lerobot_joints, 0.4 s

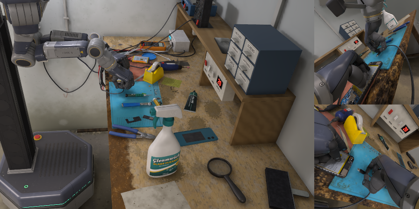R joints -106 35 107 109 -32 -59 -2, 418 -100 12, 0 0 -100, 99 -12 0, 0, tips 17 37 106, 19 52 108, 7 45 63, -10 43 56, -22 42 51. L joints 12 -14 -17 99 64 -45 -77, 419 5 19, 39 -43 -82, -54 62 -57, 0, tips 21 -44 81, 17 -50 125, 6 -44 75, -10 -40 66, -22 -38 60. Torso joints 550. Base. Camera 325 -1208 754, 18 79 -59, 98 -16 8
{"right_j1.pos": -106.3, "right_j2.pos": 34.7, "right_j3.pos": 107.3, "right_j4.pos": 109.3, "right_j5.pos": -31.8, "right_j6.pos": -59.3, "right_j7.pos": -2.1, "right_grip.pos": 0, "right_thumb_x.pos": 17.4, "right_thumb_y.pos": 36.9, "right_thumb_z.pos": 105.8, "right_index_x.pos": 19.1, "right_index_y.pos": 52.2, "right_index_z.pos": 107.8, "right_middle_x.pos": 6.7, "right_middle_y.pos": 45.4, "right_middle_z.pos": 62.6, "right_ring_x.pos": -10.3, "right_ring_y.pos": 42.6, "right_ring_z.pos": 55.9, "right_little_x.pos": -22.0, "right_little_y.pos": 41.8, "right_little_z.pos": 50.8, "left_j1.pos": 11.7, "left_j2.pos": -13.6, "left_j3.pos": -17.0, "left_j4.pos": 99.1, "left_j5.pos": 64.2, "left_j6.pos": -44.6, "left_j7.pos": -77.3, "left_grip.pos": 0, "left_thumb_x.pos": 21.0, "left_thumb_y.pos": -44.2, "left_thumb_z.pos": 80.5, "left_index_x.pos": 17.4, "left_index_y.pos": -49.7, "left_index_z.pos": 125.2, "left_middle_x.pos": 6.4, "left_middle_y.pos": -43.8, "left_middle_z.pos": 74.9, "left_ring_x.pos": -9.8, "left_ring_y.pos": -40.4, "left_ring_z.pos": 66.3, "left_little_x.pos": -22.2, "left_little_y.pos": -38.3, "left_little_z.pos": 60.0, "t1.pos": 550.2, "forward.pos": 0.0, "left.pos": 0.0, "turn_left.pos": 0.0}

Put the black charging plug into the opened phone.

{"right_j1.pos": -104.6, "right_j2.pos": 35.6, "right_j3.pos": 108.6, "right_j4.pos": 107.9, "right_j5.pos": -26.9, "right_j6.pos": -57.6, "right_j7.pos": -11.1, "right_grip.pos": 0, "right_thumb_x.pos": 19.4, "right_thumb_y.pos": 49.2, "right_thumb_z.pos": 99.0, "right_index_x.pos": 22.0, "right_index_y.pos": 39.3, "right_index_z.pos": 98.8, "right_middle_x.pos": 6.6, "right_middle_y.pos": 45.5, "right_middle_z.pos": 62.7, "right_ring_x.pos": -10.4, "right_ring_y.pos": 42.8, "right_ring_z.pos": 55.6, "right_little_x.pos": -21.7, "right_little_y.pos": 41.9, "right_little_z.pos": 50.9, "left_j1.pos": 11.6, "left_j2.pos": -13.0, "left_j3.pos": -17.3, "left_j4.pos": 95.8, "left_j5.pos": 65.1, "left_j6.pos": -43.3, "left_j7.pos": -79.4, "left_grip.pos": 0, "left_thumb_x.pos": 21.0, "left_thumb_y.pos": -44.3, "left_thumb_z.pos": 80.6, "left_index_x.pos": 17.4, "left_index_y.pos": -46.6, "left_index_z.pos": 123.9, "left_middle_x.pos": 6.4, "left_middle_y.pos": -43.8, "left_middle_z.pos": 74.8, "left_ring_x.pos": -10.2, "left_ring_y.pos": -40.6, "left_ring_z.pos": 65.9, "left_little_x.pos": -21.9, "left_little_y.pos": -38.5, "left_little_z.pos": 60.4, "t1.pos": 548.2, "forward.pos": 0.1, "left.pos": -0.1, "turn_left.pos": 0.0}
